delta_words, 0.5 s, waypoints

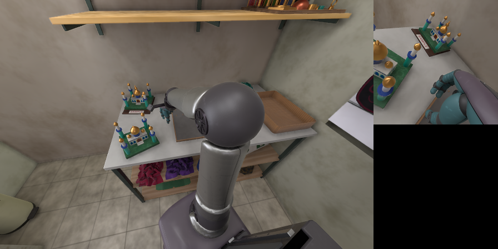R -118 488 534, 0 100 0, -48 0 88, 31, tips 15 23 125, 24 70 125, 6 70 126, -10 41 66, -21 39 60. Base. Camera 1466, 0 71 71, 100 0 0

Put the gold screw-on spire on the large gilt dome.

R right 193 down 63 away 59 cw 9t500499500i500500500m500500500r500500499l500500500 B500500500
